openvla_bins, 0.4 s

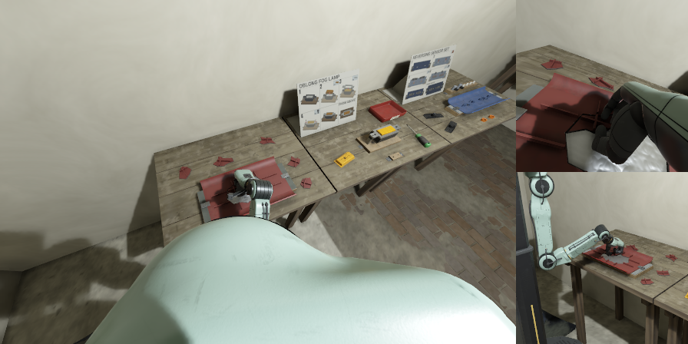R -102 79 843, -28 52 80, -22 -85 47, 5, tips 22 38 129, 24 74 130, 8 52 87, -14 48 78. Camera 781, 0 -54 -84

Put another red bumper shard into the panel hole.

118 100 121 128 133 138 14 128 128 128 128 128 128 128 128 128 128 128 129
